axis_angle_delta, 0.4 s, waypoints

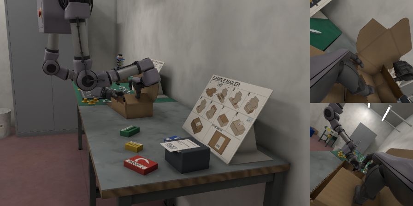R 372 -52 126, 0 51 -86, 0 86 51, 33, tips 15 14 110, 24 79 112, 5 44 74, -11 41 66, -27 38 59. L 366 106 69, 2 -99 -10, -100 -3 9, 42, tips 22 -4 125, 23 -78 126, 5 -44 72, -11 -41 64, -27 -38 58. Base. Camera -214 -1432 420, 45 86 -23, 89 -46 3

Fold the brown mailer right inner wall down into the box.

right position: 0.1 0.7 -0.2; rotation: -0.25 -0.97 0.00 0.1; gripper: 3.3; thumb: 0.0 0.0 0.1; index: 0.0 0.0 0.0; middle: 0.0 0.0 0.0; ring: 0.0 0.0 0.0; little: 0.0 0.0 0.0
left position: 0.0 0.2 -0.8; rotation: 0.13 0.72 0.68 0.6; gripper: 4.6; thumb: -0.7 -0.1 0.0; index: 0.1 -1.0 0.0; middle: 0.0 0.0 0.0; ring: 0.0 0.0 0.0; little: 0.0 0.0 -0.1
base: 0.0 0.0 0.0
